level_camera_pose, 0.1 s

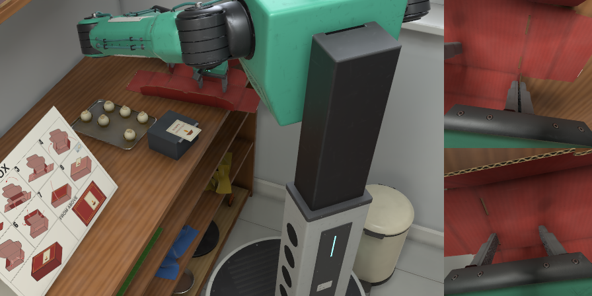R -38 1164 1529, 6 98 21, -96 0 26, 75. L -187 1121 1607, 6 98 21, -96 0 28, 2. Base. Camera 1999, 0 69 72, 100 1 0
R490791632506598521404500526075 L453780652506598521404500528002 B500500500

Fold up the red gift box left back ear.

R491794632505598520404500528075 L452783647508596528404499528005
